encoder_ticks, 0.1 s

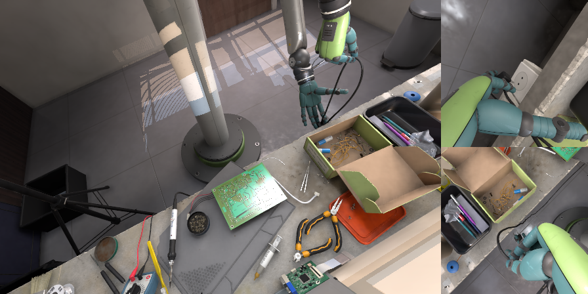R joints 62 -10 -104 64 48 -65 -172, 503 203 762, 34 65 -68, 7 -74 -67, 0, tips 16 43 124, 17 52 126, 7 45 63, -10 43 56, -22 42 51. L joints 18 22 -69 43 -116 -14 -33, 500 176 544, 82 -57 -6, -8 -22 97, 96, tips 87 15 97, 22 -100 126, 4 -154 102, -14 -119 117, -46 -109 96. Camera 651 -344 1150, -48 25 -84, 68 71 -18
2749,1937,868,2774,2597,1308,87,0,16,43,124,17,52,126,7,45,63,-10,43,56,-22,42,51,2248,2297,1269,2535,730,1885,1671,96,87,15,97,22,-100,126,4,-154,102,-14,-119,117,-46,-109,96

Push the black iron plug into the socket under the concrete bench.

2749,1937,868,2775,2597,1308,87,0,19,73,109,23,20,108,7,45,63,-11,42,56,-22,42,51,2248,2297,1269,2536,730,1885,1671,96,87,15,97,22,-100,126,4,-154,102,-14,-119,117,-46,-110,96
